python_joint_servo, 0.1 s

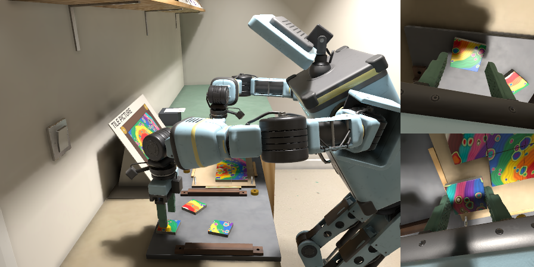R joints 119 29 -85 106 91 -95 -101, 471 -92 76, 1 0 -100, 1 100 0, 54. L joints 136 47 -116 76 -76 80 18, 597 373 58, 0 0 -100, -13 -99 0, 63. Torso joints 375. Base. Camera 410 1130 558, 11 -94 -33, -99 -9 -5
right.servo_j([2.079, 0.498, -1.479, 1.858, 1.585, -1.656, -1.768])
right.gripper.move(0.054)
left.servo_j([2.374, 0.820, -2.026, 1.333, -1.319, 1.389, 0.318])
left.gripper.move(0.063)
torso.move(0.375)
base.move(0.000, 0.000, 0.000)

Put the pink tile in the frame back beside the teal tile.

right.servo_j([2.069, 0.510, -1.485, 1.913, 1.581, -1.645, -1.745])
right.gripper.move(0.044)
left.servo_j([2.375, 0.819, -2.025, 1.332, -1.319, 1.391, 0.318])
